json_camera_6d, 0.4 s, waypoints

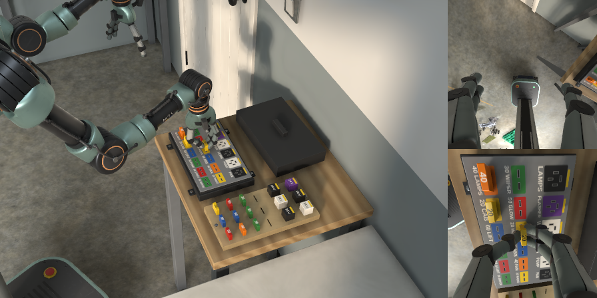R -58 -17 1715, 8 67 74, 92 -34 20, 2, tips 0 -8 144, 12 10 146, -12 10 146. L -306 -336 1807, -1 70 71, 75 47 -46, 126, tips 0 75 145, 12 -74 147, -12 -74 147. Base. Camera 1243, 1 -70 -71
{"right": {"position": [-0.058, -0.017, 1.715], "rotation": [-0.382, -0.662, 0.645, 0.920, -0.335, 0.201], "gripper": 0.002, "thumb": [0.000, -0.008, 0.144], "index": [0.012, 0.010, 0.146], "middle": [-0.012, 0.010, 0.146]}, "left": {"position": [-0.306, -0.336, 1.807], "rotation": [0.662, -0.527, 0.533, 0.749, 0.475, -0.462], "gripper": 0.126, "thumb": [0.000, 0.075, 0.145], "index": [0.012, -0.074, 0.147], "middle": [-0.012, -0.074, 0.147]}, "base": [0.000, 0.000, 0.000]}

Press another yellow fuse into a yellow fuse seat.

{"right": {"position": [-0.060, -0.005, 1.724], "rotation": [-0.383, -0.661, 0.645, 0.921, -0.331, 0.206], "gripper": 0.000, "thumb": [0.000, 0.029, 0.115], "index": [0.012, -0.025, 0.124], "middle": [-0.012, -0.024, 0.124]}, "left": {"position": [-0.306, -0.336, 1.807], "rotation": [0.662, -0.528, 0.532, 0.749, 0.474, -0.462], "gripper": 0.126, "thumb": [0.000, 0.075, 0.145], "index": [0.012, -0.074, 0.147], "middle": [-0.012, -0.074, 0.147]}, "base": [0.000, 0.000, 0.000]}
